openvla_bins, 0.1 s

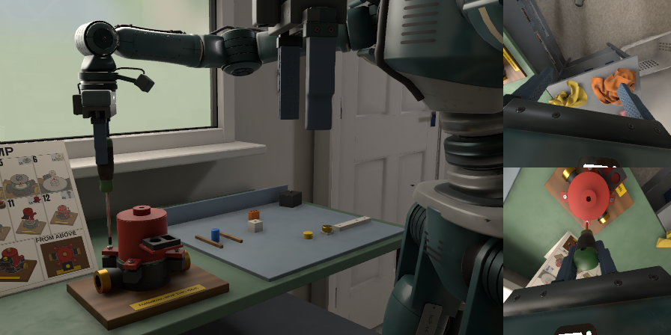R -273 -21 914, 0 99 17, 17 16 -97, 31. L 47 -53 465, 0 99 17, 13 17 -98, 110. Base. Camera 393, 0 -99 -17

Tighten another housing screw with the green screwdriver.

128 128 127 128 83 120 51 128 128 128 128 128 128 255 128 128 128
